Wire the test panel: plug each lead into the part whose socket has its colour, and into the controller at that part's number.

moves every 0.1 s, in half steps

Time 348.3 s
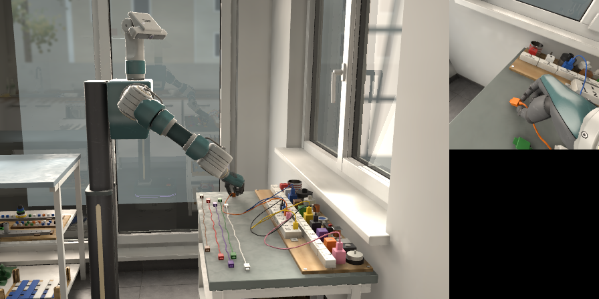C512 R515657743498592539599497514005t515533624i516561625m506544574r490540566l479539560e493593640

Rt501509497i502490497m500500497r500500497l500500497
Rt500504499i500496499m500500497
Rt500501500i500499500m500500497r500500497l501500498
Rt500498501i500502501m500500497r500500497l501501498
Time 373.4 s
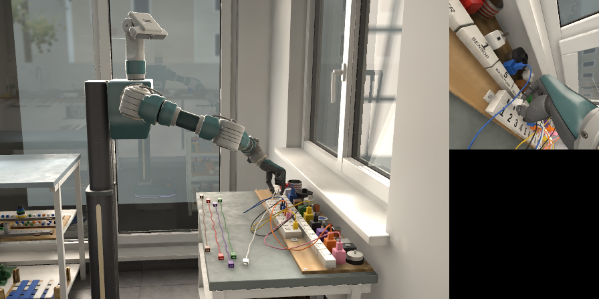C512 R558643702504588452600500510004t517534624i516561625m506545563r490543556l478542551e505572649

hold
R496498502498500498500m500500501r500500501l500500501
R496502506488500499500
R497508510480500499500
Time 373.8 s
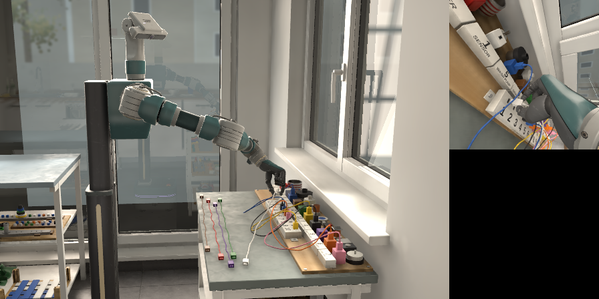C512 R557644703505585448600501510005t517533624i516561625m506545564r490543557l478542552e504572651

R495512512480500497500
R494510508484500497500
R496506504490500499500t499506499m500500501
R498504502
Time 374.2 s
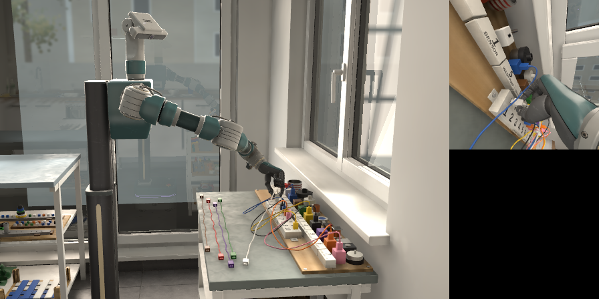C512 R557645704506579439600500510005t516533624i516561625m506545564r490543557l478542552e504574658

hold
Rt500508498i501493498
Rt501509498i502491498l501500500
Rt501510497i502490497m500500499r500500499
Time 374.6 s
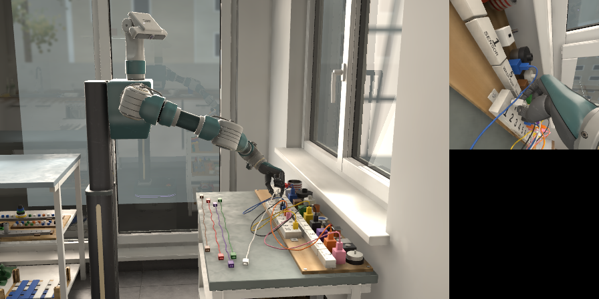C512 R557645704506579439600500510004t515534624i516561625m506545564r490543557l478542552e504574659

R496502500502500500500t501513496i502486496
R496502502514500501500t502516494i502483494l500500499
R498502502528500504500
R496502500536500504500m500501499
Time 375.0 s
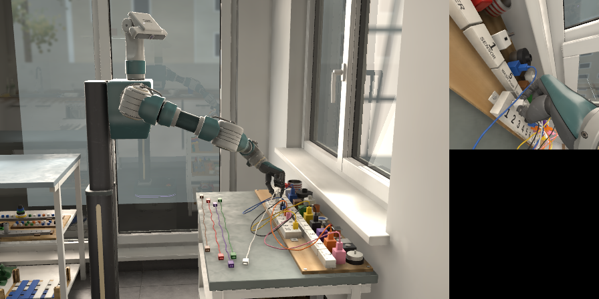C512 R557646704505585447600500510003t514535624i515561625m506544563r490543556l478542551e504574654

R494502500538500504500
R496502500536500504500e497500444
R498500500536500504500
R498500498536500504500
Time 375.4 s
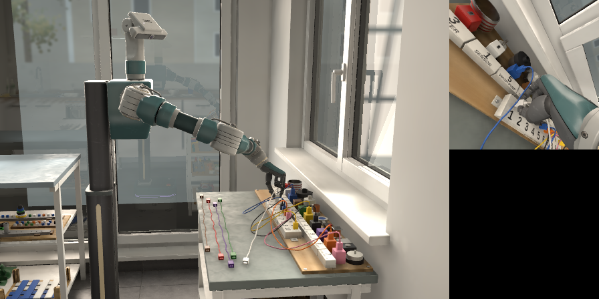C512 R557646705503597474600500509003t514535623i515561625m507545563r490543556l478542551e503575642

R496502496536500504500
R498502496536500504500
R498502498534500504500
R498500498524500503500
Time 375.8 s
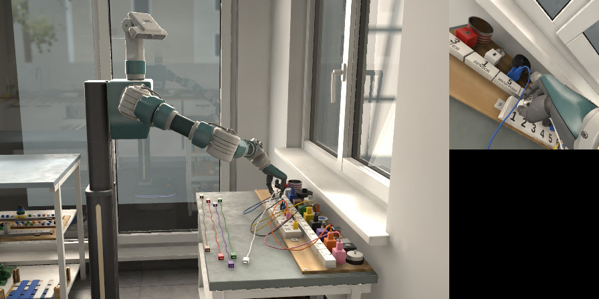C512 R557646705500600496600500509004t514535623i515561625m507545562r490543556l478542551e500577631

R498500498
hold
hold
Rt502514496i502485495
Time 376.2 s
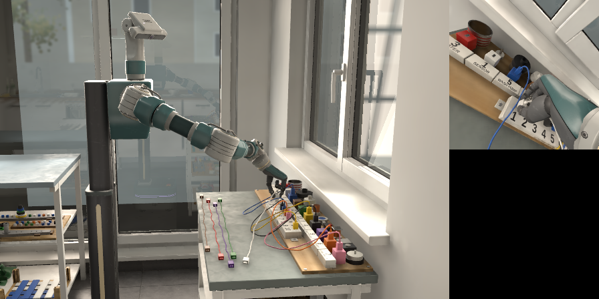C512 R557646704500600500600500509004t514535624i515561625m507545562r490543556l478542551e499578629

Rt502512496i502486495
R498502502500502498500t502510498i502489497r500501499
R496504502500504498500t502507498i502492497
R496506500500506500500t502509498i502490497
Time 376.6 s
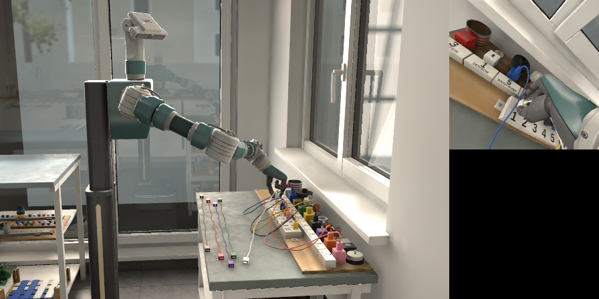C512 R557646704501600500600499507004t514534624i516561625m507545562r490543556l478542551e499578629

R498506500500508500500t502511497i502488497
R498506500500508500500t502513496i502487496
R496508500500500500500t502515495i502485495
R494508500500496500500t503518494i502483493
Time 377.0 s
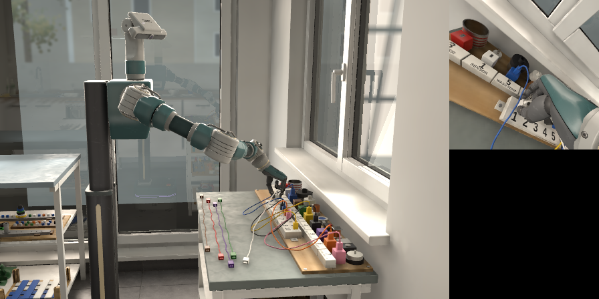C512 R557647704501600501600499505004t514534624i516560625m507545562r490543556l478542551e499579630

R496508500498506500500t503519494i502482493e500502506
R498510500498516500500e503502514
R498510500500508500500
R496510498500496500500
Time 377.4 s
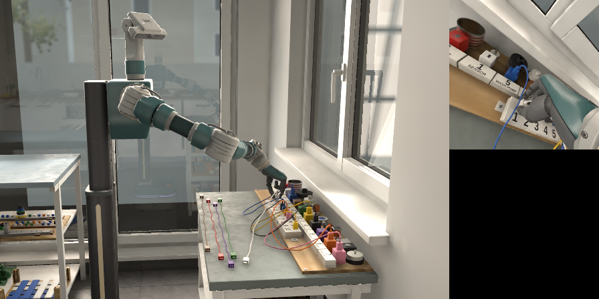C512 R557647705502600501600498500004t514534624i516560625m507545562r490543556l478542551e499578631

hold
R496510498498496500500
hold
hold
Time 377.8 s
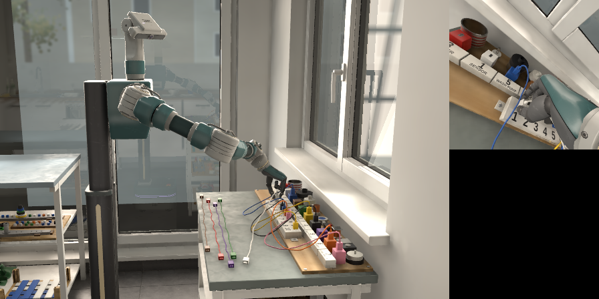C512 R557647704502600500600498503004t514534624i516560625m507545562r490543556l478542551e499578630

R496510498500502502500t503521492i504479492
R494510498t503524490i504476490
R494510498500498502500i504476490
R494512500500496500500t504524490
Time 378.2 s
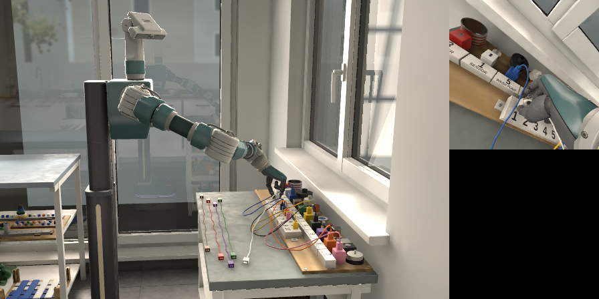C512 R557647704501600500600499503002t514536624i521560626m507545562r490543556l478542551e499578630

R494514500500504500500
R496514498498512500500
R498516498498516502500
R498516498500514502500
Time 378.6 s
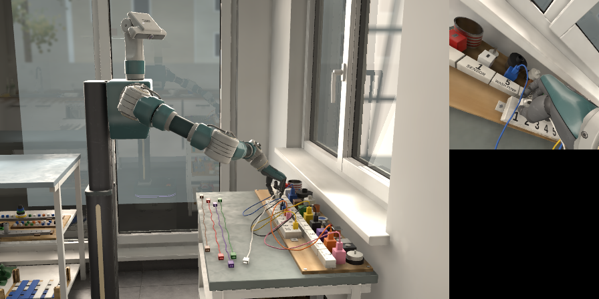C512 R557647705502600500600498496002t512536623i519560625m507545562r490543556l478542551e499579631

R498518496500504500500
R498518496498494500500
R498518496498490502500
R496520496498492502500
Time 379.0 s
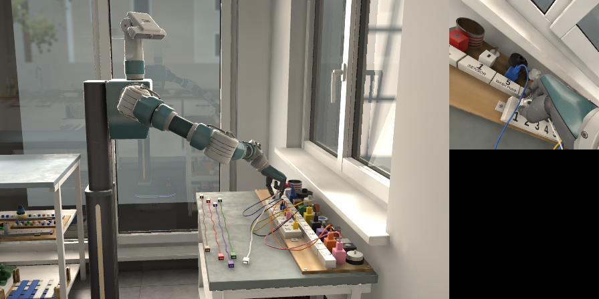C512 R557647705502600501600498499002t512535623i519560625m507545562r490543556l478542551e499579631

hold
hold
R498512496
R498506494498500504500
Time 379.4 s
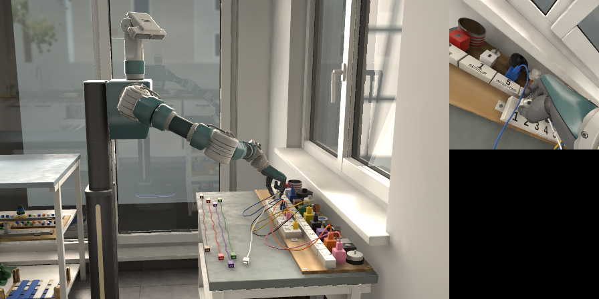C512 R557647704502600500600498500002t513535623i519560625m507546562r490543556l478542551e499579631

R496504496500506504500
R494506496500512502500
R492508498498506500500
R492510498498496500500t505523492
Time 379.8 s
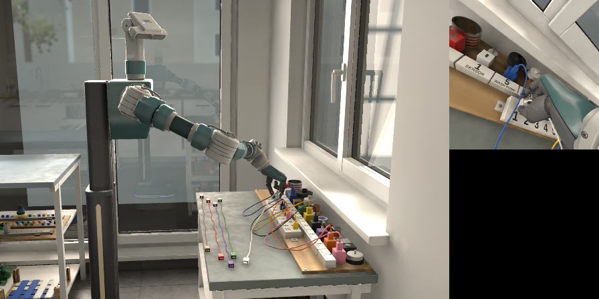C512 R557647704501600500600499496002t512536623i519560625m506545562r490543556l478542551e499580631

R494512496500492500500
R496514494500494500500
R496516496498504500500e500502506
R498518496498516500500e501506516
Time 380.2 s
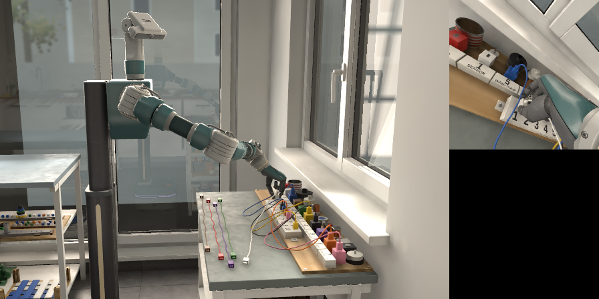C512 R557647704502600501600498497002t512535624i519560625m506546562r490543556l478542551e499579630

R500520496498524502500e499512518
R500520496498524502500e499514522
R500520494498522502500
R498520494498516502500
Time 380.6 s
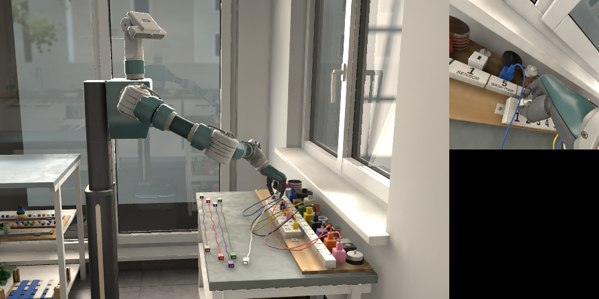C512 R557647704502600501598498483002t512535624i519560625m506546562r490543556l478542551e499580635

R496520494498504502500
R494520494498490500500
R494520494498484500500
R494520494498486502500
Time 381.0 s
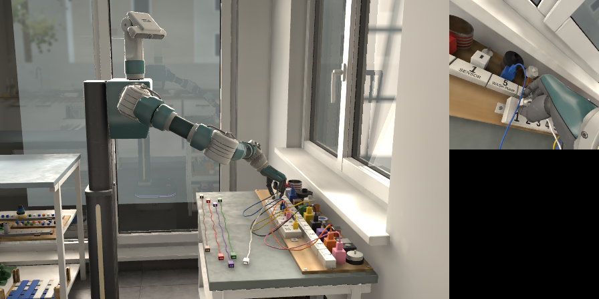C512 R557648704502600501599498488003t513535624i519560625m506546562r490543556l478542551e499581633

R494520494498492502500
hold
hold
R494520494498508502500t506532485i503468484
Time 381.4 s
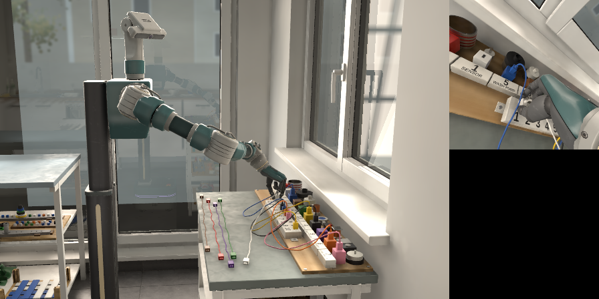C512 R557648704502600501599498490003t513535624i519560625m506546562r490543556l478542551e499580633

R494522492498514502500t506534483i503466482
R494524492498506502500
R494524492498496502500t507534483
R494526492498492502500
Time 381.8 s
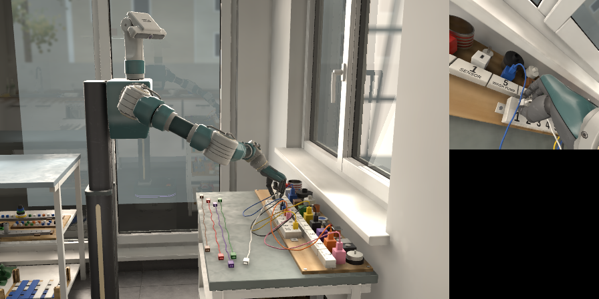C512 R557648704503600501599498488002t512536624i517560625m507546562r490543556l478542551e499581633

R496530492
R493530490
R493532490496504502500
hold
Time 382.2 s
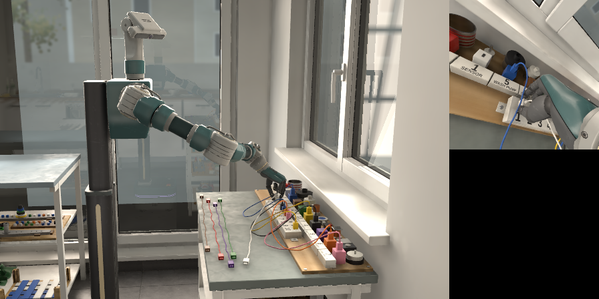C512 R557649704503600501599497488002t513535624i517560625m507545562r490543556l478542551e499581633

hold
hold
R498512496
R498500502e506492506
R500496502
